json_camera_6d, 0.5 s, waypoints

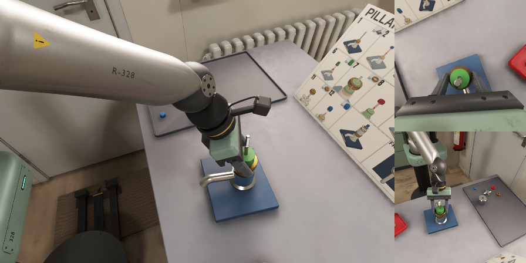R 104 59 488, 51 57 64, -6 77 -64, 54. Base. Camera 530, -9 -64 -76
{"arm": {"position": [0.104, 0.059, 0.488], "rotation": [0.855, -0.287, -0.431, -0.063, 0.769, -0.636], "gripper": 0.054}, "base": [0.000, 0.000, 0.000]}

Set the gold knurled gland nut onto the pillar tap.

{"arm": {"position": [0.105, 0.066, 0.496], "rotation": [0.855, -0.288, -0.431, -0.062, 0.769, -0.636], "gripper": 0.044}, "base": [0.000, 0.000, 0.000]}
